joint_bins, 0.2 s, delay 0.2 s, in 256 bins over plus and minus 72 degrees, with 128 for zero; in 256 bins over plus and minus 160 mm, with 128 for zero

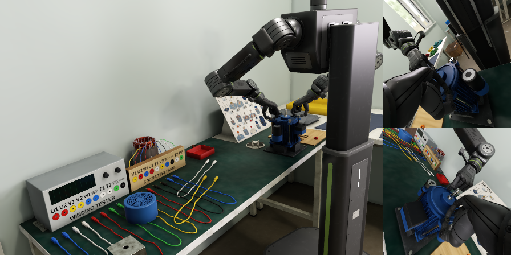R joints -1 62 -71 138 -15 -44 49, 220 -107 169, 7 8 -99, 71 70 11, 4, tips 15 28 90, 16 50 93, 5 38 53, -8 35 48, -18 35 43. L joints 48 32 -87 102 93 -62 -75, 291 7 168, -7 -8 -99, 70 71 -11, 4, tips 15 -27 90, 15 -50 93, 6 -38 53, -8 -34 48, -19 -35 43. Torso joints 870. Base. Camera -779 1151 627, 81 -50 -29, -55 -83 -8

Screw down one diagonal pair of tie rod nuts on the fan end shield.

159 133 107 123 169 147 84 32 128 127 128 128 130 128 128 128 128 128 128 128 128 128 128 121 137 130 140 108 147 161 32 128 129 128 128 126 128 128 128 128 128 128 128 128 128 128 128 128 128 128
